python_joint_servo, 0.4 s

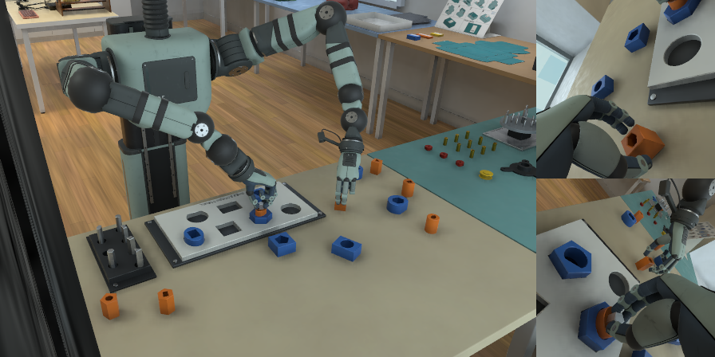R joints 103 11 62 92 24 -13 -86, 458 93 63, 0 3 -100, 8 100 3, 7, tips 12 29 104, 20 49 105, 5 48 105, -9 32 51. L joints 133 46 2 103 -6 -12 -78, 497 316 40, 1 0 -100, -76 65 -1, 37, tips 12 -14 104, 20 -64 105, 5 -65 105, -8 -34 56. Torso joints 714. Base. Camera 1344 -406 698, -75 44 -49, 50 87 1
right.servo_j([1.805, 0.187, 1.078, 1.602, 0.425, -0.220, -1.498])
right.gripper.move(0.007)
right.move_thumb(0.012, 0.029, 0.104)
right.move_index(0.020, 0.049, 0.105)
right.move_middle(0.005, 0.048, 0.105)
right.move_ring(-0.009, 0.032, 0.051)
left.servo_j([2.313, 0.811, 0.031, 1.797, -0.103, -0.205, -1.366])
left.gripper.move(0.037)
left.move_thumb(0.012, -0.014, 0.104)
left.move_index(0.020, -0.064, 0.105)
left.move_middle(0.005, -0.065, 0.105)
left.move_ring(-0.008, -0.034, 0.056)
torso.move(0.714)
base.move(0.000, 0.000, 0.000)

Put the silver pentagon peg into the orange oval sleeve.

right.servo_j([1.808, 0.187, 1.080, 1.604, 0.426, -0.221, -1.496])
right.gripper.move(0.010)
right.move_thumb(0.012, 0.027, 0.104)
right.move_index(0.020, 0.050, 0.105)
right.move_middle(0.005, 0.049, 0.105)
left.gripper.move(0.020)
left.move_thumb(0.014, -0.028, 0.102)
left.move_index(0.019, -0.056, 0.104)
left.move_middle(0.005, -0.056, 0.104)
left.move_ring(-0.008, -0.034, 0.055)
